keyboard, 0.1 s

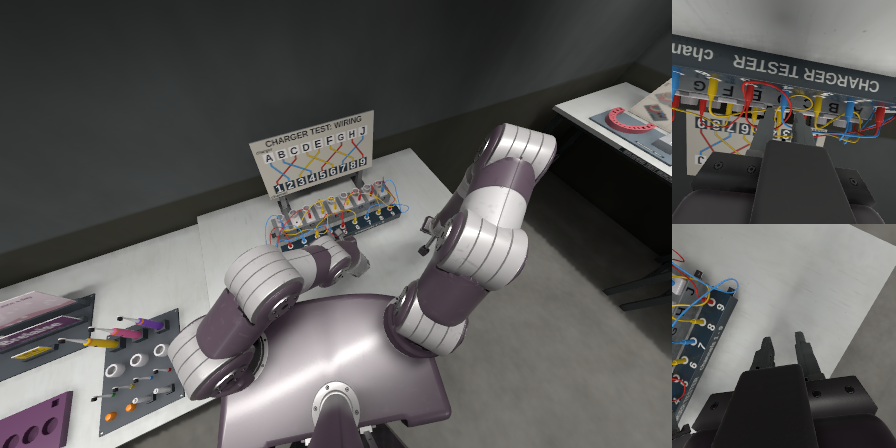R 349 721 414, 22 89 41, 88 0 -48, 32. L -8 812 455, -35 50 79, -92 -1 -40, 28. Base. Camera 903, 0 85 53, 100 0 0

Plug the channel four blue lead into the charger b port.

L> d1 r1 s1
